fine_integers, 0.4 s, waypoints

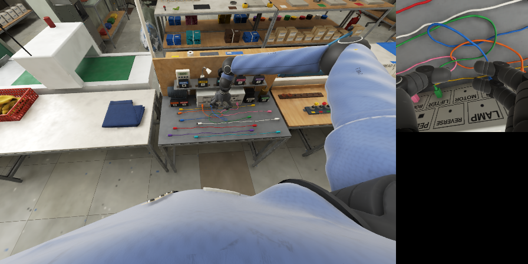R 808 -227 97, 10 -3 -99, 32 95 0, 33, tips 0 -28 159, 15 27 160, -15 27 160. Base. Camera 127 -11 878, 52 -3 -85, -6 -100 0
80830,-22695,9702,4890,29949,-197,3260,0,-2815,15896,1517,2676,16020,-1517,2713,16049,0,0,0

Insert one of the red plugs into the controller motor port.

74566,-33239,11047,11270,28439,-1240,3273,0,-2821,15887,1517,2688,16011,-1517,2724,16041,-1,-1,0
